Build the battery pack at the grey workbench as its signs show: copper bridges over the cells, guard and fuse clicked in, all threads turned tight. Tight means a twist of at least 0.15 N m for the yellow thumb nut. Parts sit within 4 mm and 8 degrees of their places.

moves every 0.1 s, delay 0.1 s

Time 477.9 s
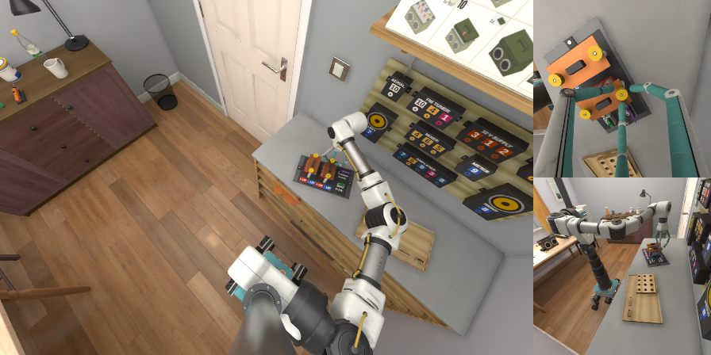C567 R581744375500600500595500532033t500477699i520511699m480512699e593677284

R498500499500451500500t500502500i498499500m502499500
R499499500500469500500t500503501i498499501m503499501
Ri503502501m502499501
Rt500504500
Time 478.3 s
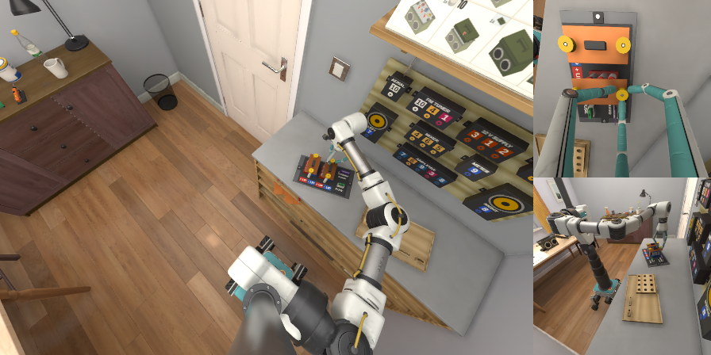C567 R581744375500600500573500568024t500481700i516510699m485509699e593676283

Rt500505500m504497500
Rt500501500m504498500
Rt500504498i496497499m505497498
Rt500511496i487492496m513493495
R498499500t500513496i486492496m514492494
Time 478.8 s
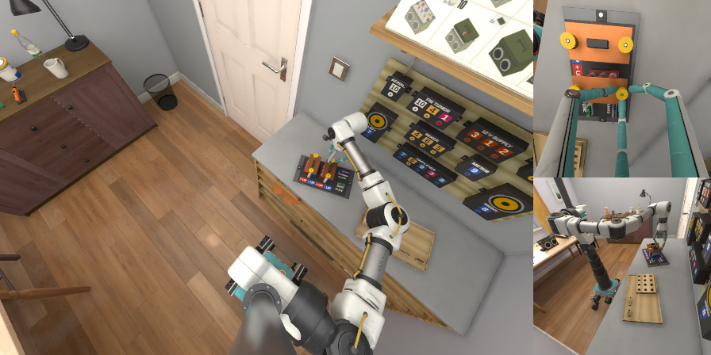C567 R581744375500600500572500569021t500483699i516509698m487507699e593676283

Rt500511497i491495497m512493495
R498499500500503500500t500512496i489494496m514491494
R498500500500507500500t500514495i487492495m517490493
R498500500500512500500t500516494i484491493m519488491
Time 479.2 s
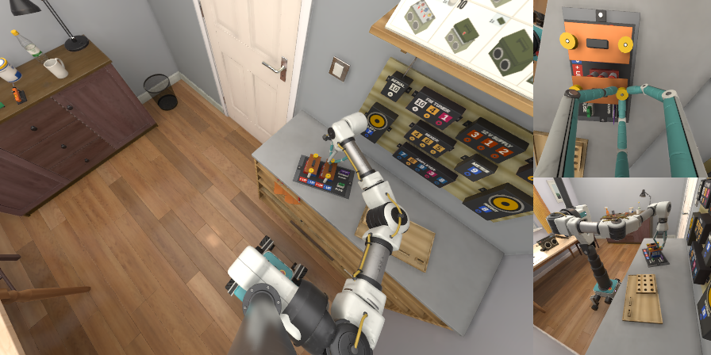C567 R581744375500600500574500567018t500484699i514508698m488507699e593676284

R498500500500515500500t500518493i481489492m521487490e499499501
R498499501500517500500t500520493i479488491m523484489
R499499500500517500500t500519493
R499499500500517500500i478490491
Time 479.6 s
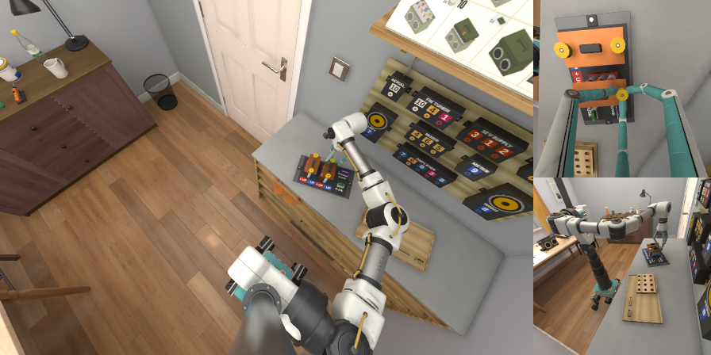C567 R581744375500600500584500554017t500485698i514506698m489509699e593676284

R499499500500517500500i478492491m522482488
R498499500500517500500
R498499501501518499500i476494491m520480489
R498499501501518499500
